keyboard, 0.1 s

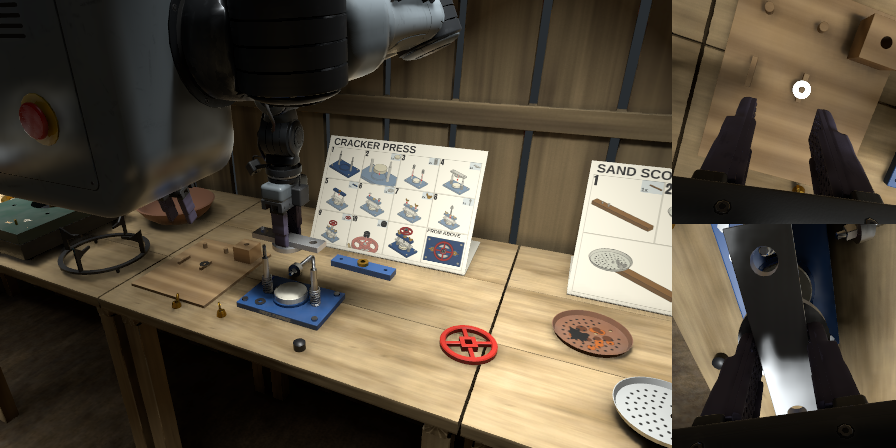R -107 431 883, 0 100 0, 48 0 88, 36. L -370 442 1026, 10 96 28, 95 -1 -33, 42. Base. Camera 595, -1 42 91, 100 2 0

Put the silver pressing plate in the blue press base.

R> a1 f4 x10
